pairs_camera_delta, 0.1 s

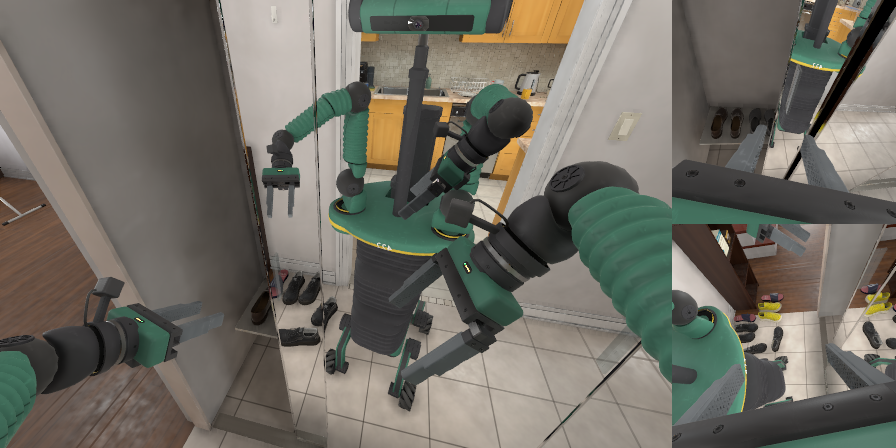R 98 151 409, -58 68 45, 2 -54 84, 110. L -251 173 561, 40 4 92, 88 26 -39, 48. Base. Camera 1548, 0 -83 -56

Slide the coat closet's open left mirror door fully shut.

R: position x=+0 y=+0 z=+0 | L: position x=+31 y=+4 z=+46 rotation rx=-3.1 ry=-2.9 rz=-0.2 grip=-9 | base forward=+0 left=+0 turn_left=+0.0
